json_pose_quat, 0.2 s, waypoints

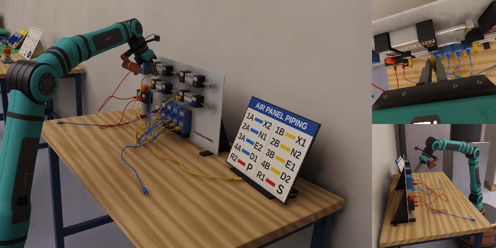R 706 515 290, 53 12 -84, 21 -98 0, 12. Base. Camera 193 -1059 617, 38 87 -32, 92 -38 5
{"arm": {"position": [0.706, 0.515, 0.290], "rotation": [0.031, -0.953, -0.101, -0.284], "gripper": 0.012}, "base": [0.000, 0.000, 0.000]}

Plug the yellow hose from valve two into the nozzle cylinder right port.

{"arm": {"position": [0.713, 0.516, 0.293], "rotation": [0.035, -0.941, -0.104, -0.321], "gripper": 0.000}}
